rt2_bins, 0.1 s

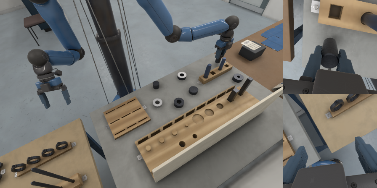R 416 -259 205, 50 0 -87, 0 -100 0, 94. L 150 719 74, 0 3 -100, 34 -94 -2, 32. Base. Camera 886 148 760, -62 0 -79, 15 98 -11

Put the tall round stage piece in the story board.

0 128 128 128 128 128 128 0 133 111 134 132 128 128 255 128 128 128
